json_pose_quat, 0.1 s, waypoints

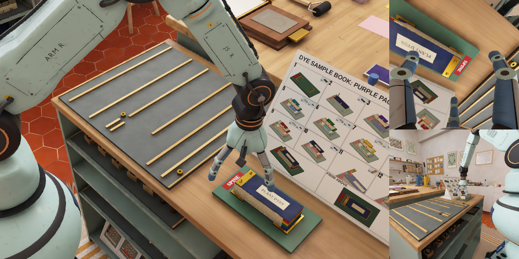R 423 -256 79, 1 -4 -100, -1 100 -4, 142, tips 0 -82 147, 71 41 147, -71 41 147. Base. Camera -174 -639 880, 53 48 -70, 70 -72 3
{"arm": {"position": [0.423, -0.256, 0.079], "rotation": [0.005, -0.003, 1.000, -0.019], "gripper": 0.142, "thumb": [0.000, -0.082, 0.147], "index": [0.071, 0.041, 0.147], "middle": [-0.071, 0.041, 0.147]}, "base": [0.000, 0.000, 0.000]}

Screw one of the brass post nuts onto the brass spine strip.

{"arm": {"position": [0.423, -0.256, 0.081], "thumb": [0.000, -0.076, 0.147], "index": [0.066, 0.038, 0.147], "middle": [-0.066, 0.038, 0.147]}}
